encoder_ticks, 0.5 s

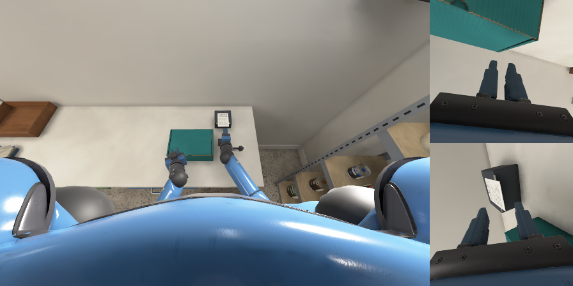R joints -29 -4 87 -53 -33 -29, 561 -64 116, 90 -1 -44, -44 1 -90, 45. L joints -22 -31 122 -47 -52 59, 411 219 176, 80 30 -53, -35 94 0, 17. Torso joints 811. Base. Head 0 63. Camera 93 0 897, 46 0 -89, 0 -100 0
1722,1998,3040,1449,1668,1723,45,1798,1699,3436,1519,1456,2717,17,811,0,0,2048,2048,2764

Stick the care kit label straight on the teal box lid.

1739,2062,2827,938,1745,2232,34,1798,1699,3436,1519,1456,2717,17,811,0,0,2048,2048,2764
